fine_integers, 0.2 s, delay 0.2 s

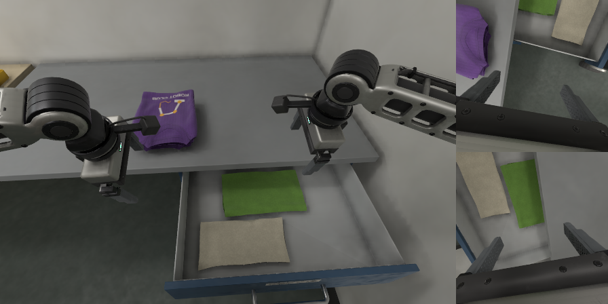R 460 -169 961, 24 5 -97, 97 9 24, 108. L 390 196 962, 26 -5 -96, -96 -8 -25, 107. Base. Head 0 49. Camera 118 0 1333, 66 0 -75, 0 -100 0
45974,-16926,96091,20092,22024,2942,10816,39013,19633,96155,-21821,20371,-3413,10743,0,0,0,7,8505

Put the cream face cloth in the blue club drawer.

45981,-16965,96046,20094,22032,2954,10816,39014,19586,96141,-21820,20375,-3406,10743,-897,-2,0,-12,8486
